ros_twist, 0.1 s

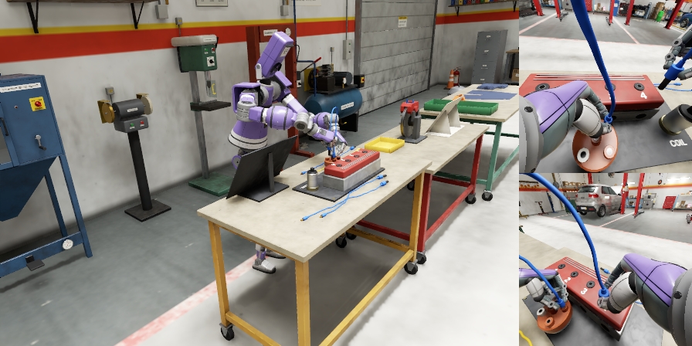R 555 -298 226, -2 56 -83, 100 5 0, 7, tips 14 31 124, 15 61 125, 7 45 63, -10 38 59. L 543 -161 134, -21 -56 -80, -98 12 17, 1, tips 11 -35 124, 17 -58 125, 7 -44 65, -10 -38 59. Base. Camera 1108 -2071 791, -45 82 -35, 89 46 -7

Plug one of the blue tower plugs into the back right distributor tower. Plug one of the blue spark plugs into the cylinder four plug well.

right_twist: {linear: {x: 0.000, y: 0.000, z: 0.000}, angular: {x: 0.00, y: 0.00, z: 0.00}}
right_gripper: {position: 0.000}
right_thumb: {thumb_x: 0.000, thumb_y: 0.000, thumb_z: 0.000}
right_index: {index_x: 0.000, index_y: 0.000, index_z: 0.000}
right_middle: {middle_x: 0.000, middle_y: 0.000, middle_z: 0.000}
right_ring: {ring_x: 0.000, ring_y: 0.000, ring_z: 0.000}
left_twist: {linear: {x: 0.001, y: 0.001, z: -0.026}, angular: {x: 0.00, y: 0.00, z: 0.00}}
left_gripper: {position: 0.000}
left_thumb: {thumb_x: 0.000, thumb_y: 0.000, thumb_z: 0.000}
left_index: {index_x: 0.000, index_y: 0.000, index_z: 0.000}
left_middle: {middle_x: 0.000, middle_y: 0.000, middle_z: 0.000}
left_ring: {ring_x: 0.000, ring_y: 0.000, ring_z: 0.000}
cmd_vel: {linear: {x: 0.000, y: 0.000}, angular: {z: 0.00}}
